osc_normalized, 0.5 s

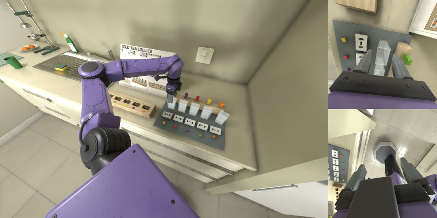R 327 -233 319, 0 0 -100, -57 -82 0, 94. L 472 370 101, 0 0 -100, 91 41 0, 52. Head 46 50. Camera 103 56 567, 44 47 -77, 72 -69 0

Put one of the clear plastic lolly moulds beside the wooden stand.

[0.000, 0.000, 0.000, 0.000, 0.000, 0.000, -1.00, 0.000, 0.000, -0.035, 0.000, 0.000, 0.000, -0.11, 0.000, 0.000]
